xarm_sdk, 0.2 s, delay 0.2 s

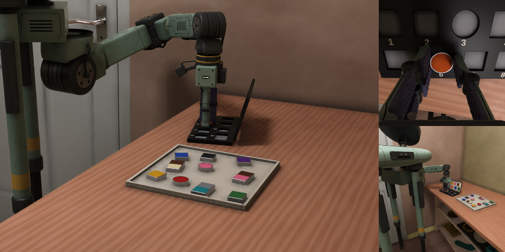R 583 -91 849, 1 -1 -100, -32 -95 0, 30. Base. Camera 297 -1476 1276, 16 94 -30, 99 -16 2
arm.set_servo_cartesian([583.1, -90.9, 848.6, 179.9, -0.7, -18.9])
arm.set_gripper_position(215)
base.move(0.0, 0.0, 0.0)

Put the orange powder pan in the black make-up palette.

arm.set_servo_cartesian([583.1, -90.9, 847.6, 179.9, -0.7, -18.9])
arm.set_gripper_position(321)
